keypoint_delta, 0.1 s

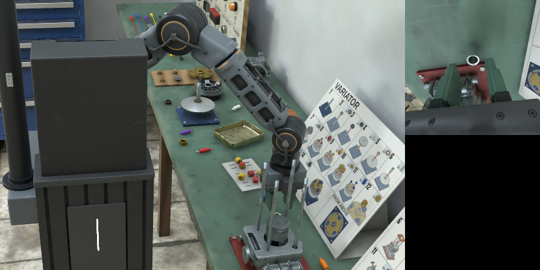R 234 870 1199, -1 100 0, 97 1 24, 36. Base. Camera 946, 3 50 87, 100 -6 0

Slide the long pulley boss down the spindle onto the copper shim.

R500510500500500500500500500 B500500500
